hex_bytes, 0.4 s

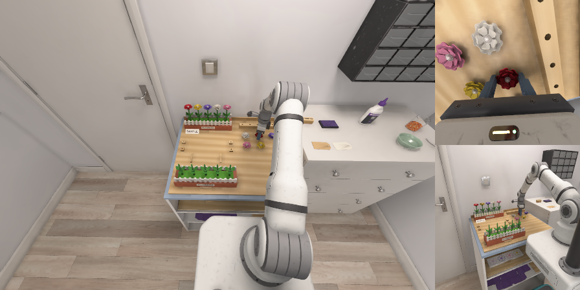R 267 758 696, 0 100 0, 32 0 95, 48. Base. Head 2 51. Camera 793, 0 78 63, 100 0 0

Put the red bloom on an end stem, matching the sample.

8C471D5BB80380178F9B0800800800800800
